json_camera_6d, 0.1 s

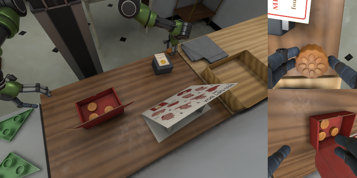R -428 49 551, 47 37 80, 75 -64 -15, 77, tips 0 -48 145, 12 47 146, -12 46 147. L 278 -295 923, 3 45 89, -31 -85 44, 48, tips 0 34 145, 12 -30 146, -12 -33 147. Base. Camera 736, 3 -47 -88
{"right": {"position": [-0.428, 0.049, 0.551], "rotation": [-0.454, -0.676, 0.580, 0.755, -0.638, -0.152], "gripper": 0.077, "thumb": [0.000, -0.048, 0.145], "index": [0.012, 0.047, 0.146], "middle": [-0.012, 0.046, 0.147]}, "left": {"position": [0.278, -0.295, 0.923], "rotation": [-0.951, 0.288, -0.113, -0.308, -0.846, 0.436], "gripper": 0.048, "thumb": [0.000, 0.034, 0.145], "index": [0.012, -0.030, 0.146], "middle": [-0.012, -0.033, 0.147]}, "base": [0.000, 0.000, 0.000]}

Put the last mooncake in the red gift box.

{"right": {"position": [-0.428, 0.049, 0.551], "rotation": [-0.454, -0.676, 0.580, 0.754, -0.638, -0.153], "gripper": 0.077, "thumb": [0.000, -0.048, 0.145], "index": [0.012, 0.046, 0.146], "middle": [-0.012, 0.047, 0.147]}, "left": {"position": [0.269, -0.309, 0.872], "rotation": [-0.968, 0.236, -0.087, -0.249, -0.860, 0.445], "gripper": 0.033, "thumb": [0.000, 0.023, 0.143], "index": [0.012, -0.021, 0.144], "middle": [-0.012, -0.023, 0.145]}, "base": [0.000, 0.000, 0.000]}
